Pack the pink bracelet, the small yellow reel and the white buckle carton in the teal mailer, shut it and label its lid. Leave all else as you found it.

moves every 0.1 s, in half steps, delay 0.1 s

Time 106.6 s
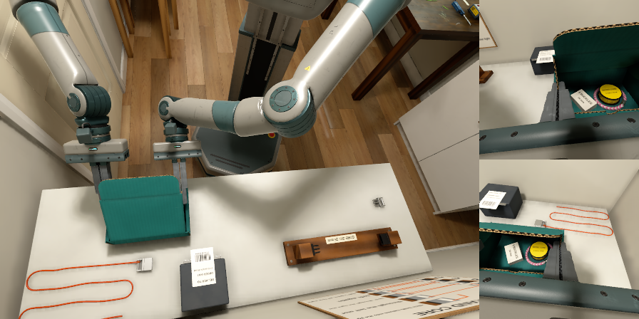C564 R441670285510564424401503489002e395597406 L488676291515540409402496482002e547605329

hold
hold
hold
R502492508
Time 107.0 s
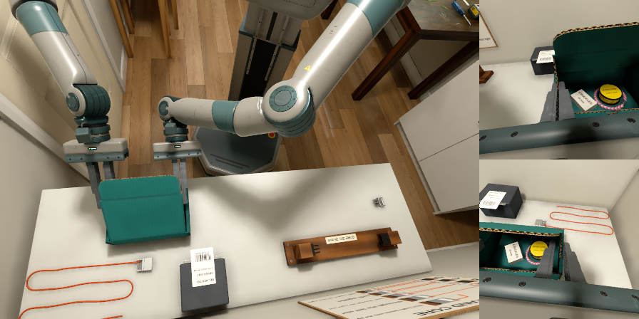C564 R441670285511564424401504489018e395597406 L489676291515540409402496482002e547605329

R501482520
R497468534500502500500
R492454548
R478450549504508498500
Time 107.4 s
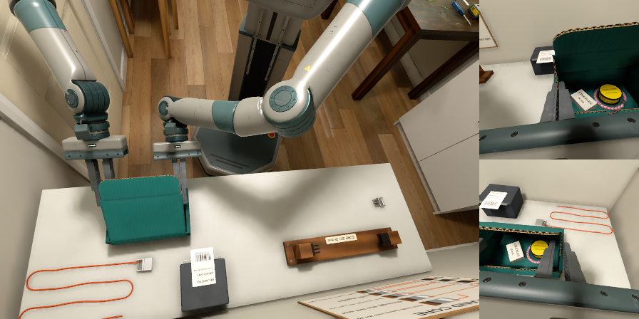C564 R441668288511564424401504489018e394596408 L489676291515540409402496482002e547605329

R461452537510520492500
R449454518517530487500
R450456500521538485500e491462484
R464452489523540483500
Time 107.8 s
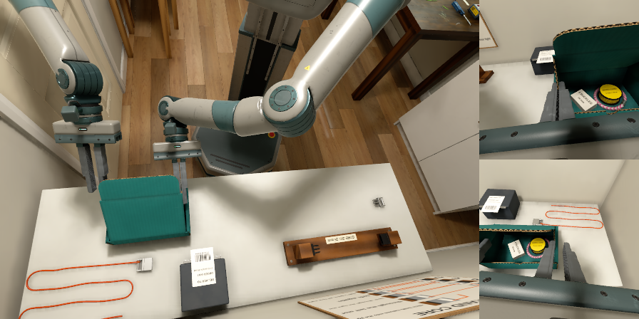C564 R436661294506567426400507498018e390591414 L489676291515540409402496482002e547605329

R483450479523542483500
R495446472523542483500
R503444468523542483500
R507444468523540485504
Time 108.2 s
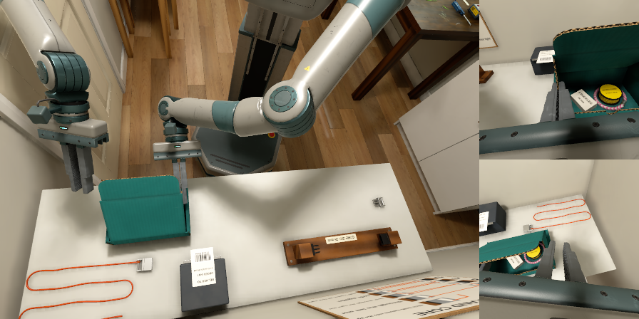C564 R431654291499574433403515519018e391586407 L489676291515540409402496482002e547605329

R515446473523540485500
R525454479523540485500
R535462485523542483500e533482421
R544470494523542483505
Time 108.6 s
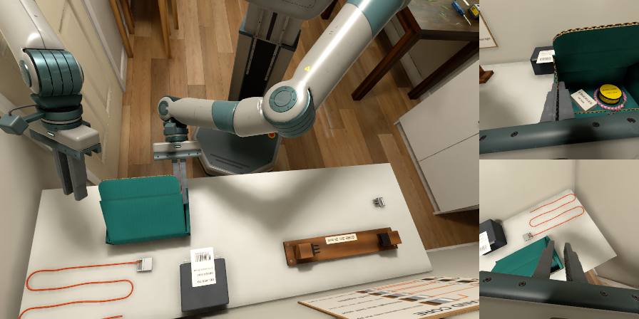C564 R432645286492583445413520544022e394584396 L489676291515540409402496482002e547605329

R552478500523542483500
R560484506523540485504
R566486508523540485500
R568488510523540485504
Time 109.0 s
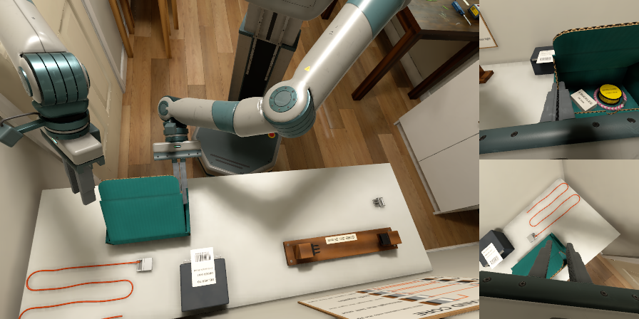C564 R438642285489589456425522563031e400582384 L489676291515540410402496482002e547605329

R570488509523542483500
R570490511523542483504
R572492511523542483500
R576496513523540483504
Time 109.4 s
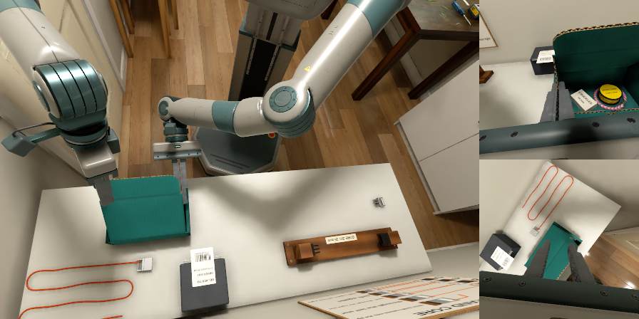C564 R449640286490595470443519580039e407582374 L489676291515540409402496482002e547605329

R584504515523540483500
R593514517523540483500
R603528520523542483500
R597536522521536485505
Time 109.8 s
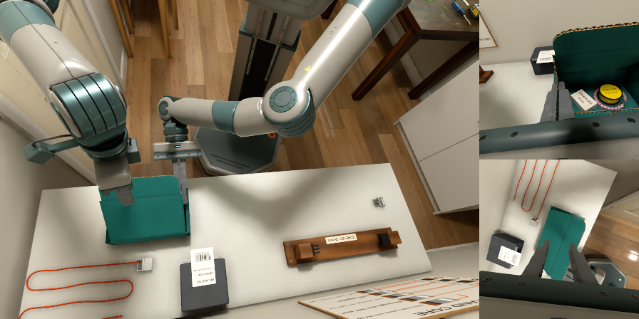C564 R462641288495599486467512594043e415584366 L489676291515540409402496482002e547605329

R577542523514528489500
R549542520508518494500
R525540521
R511540518
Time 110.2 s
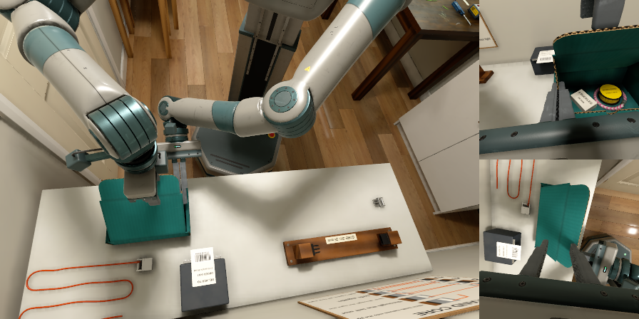C564 R475647291500600495485504599048e423589361 L489676291515540409402496482002e547605329

R505542516
R506544512 L502496502
R504546508496500498500
R504544500492500498500
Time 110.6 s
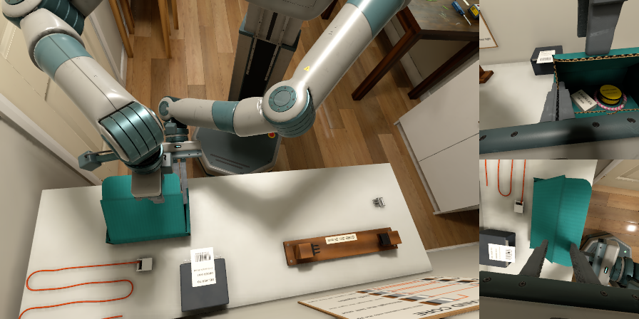C564 R476653294500600497486503599048e423592362 L489676291515539409402496482002e547605329

R504544494488500498500
R505540486484500497500
R507534482480500497500
R507520486486500497500
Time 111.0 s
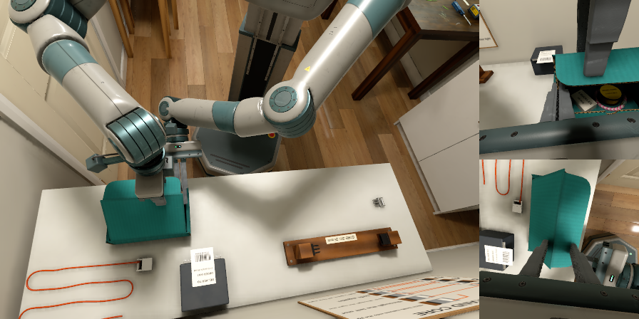C564 R476659294500600494486506599048e422596364 L489676291515539409402496482002e547605329

R504502500498498500500
R502484512510498500500
R501474516516500501500
R502474512514500501500
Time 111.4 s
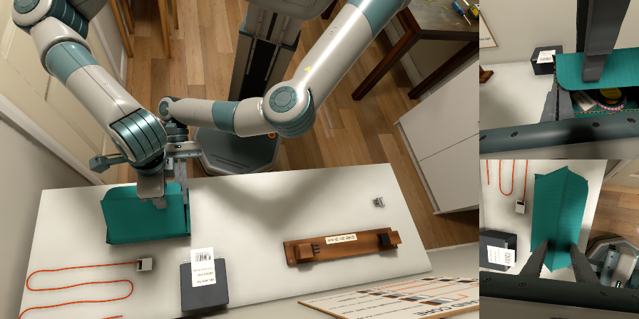C564 R476662292501599489486511598048e422597365 L489676291515539409402496482002e547605329

R502480508
Re504486490
hold
hold
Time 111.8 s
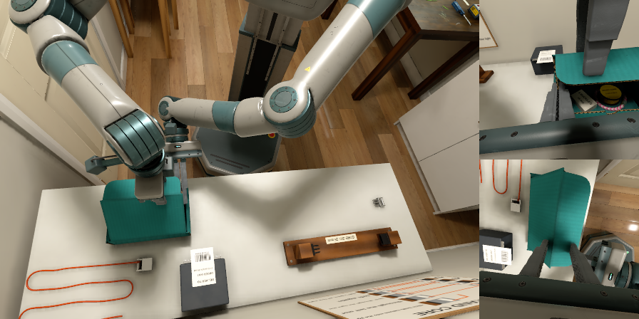C564 R476658294501600496486504599048e423595363 L489676291515540409402496481002e547605329

hold
hold
L502498502498500500517
hold
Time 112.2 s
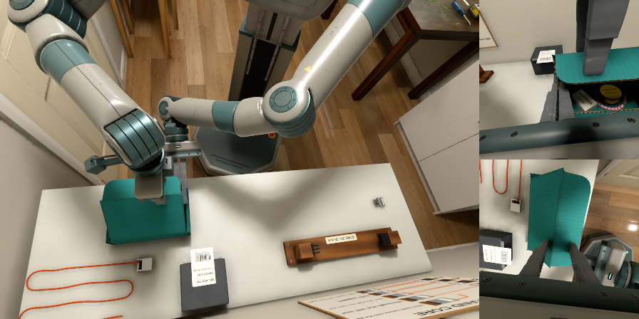C564 R476658294501600496486504599048e423595363 L489676291515540410402496481002e547605329

hold
L504498500500500500500
L504496502
L501490516e488486502
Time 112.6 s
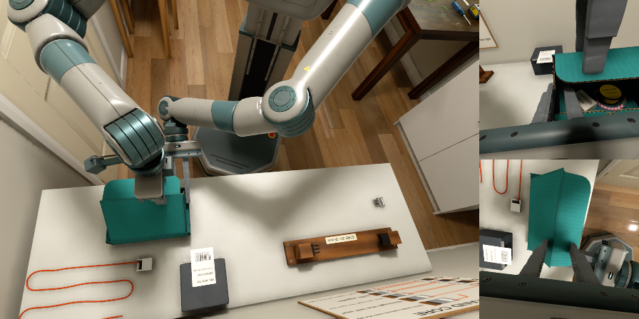C564 R476658294501600496486504599048e423595363 L489676291515539409402496482019e547605329

L497484534e476476505
L492474558
L495468572
L515466577504502504500
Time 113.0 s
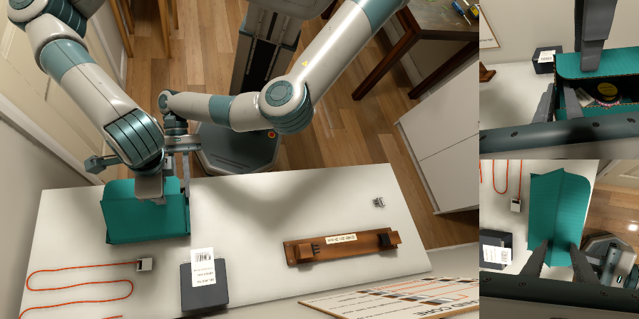C564 R476658294501600496486504599048e423594363 L488674296515539409402496482019e544602330

L546466568510502510500e523472467
L578472545515504519500e558458436
L599478518521504525500e591452417
L595486481525504529500
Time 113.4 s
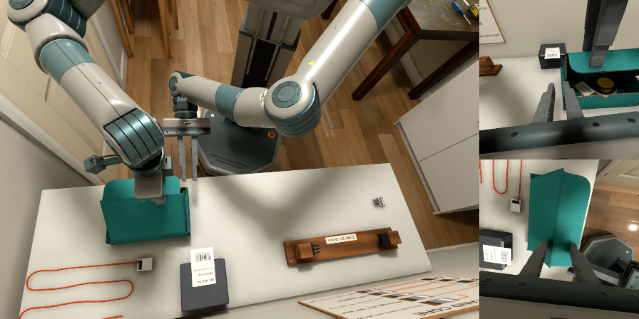C564 R476658294501600496486504599048e423594363 L494669306510545411402491484019e546599326

L574492451529506533500
L551496428531506537500
L537496415531506537500
L529498411531506537500e656470444
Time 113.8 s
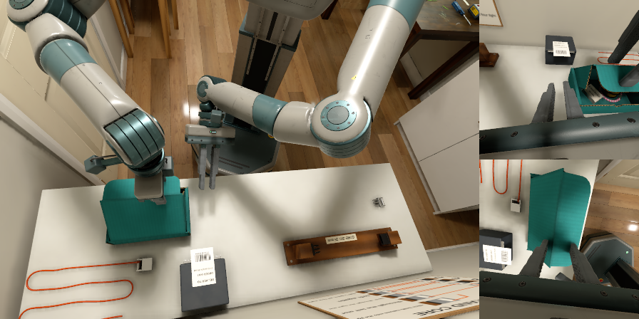C564 R476658294501600496486504599048e423594363 L505669299498559419404476484019e566591312

L523498409531508539500e656474456
L515502407531508539500e649478467
L507504406531510539497e635476477
L494508404531510539500e615482486
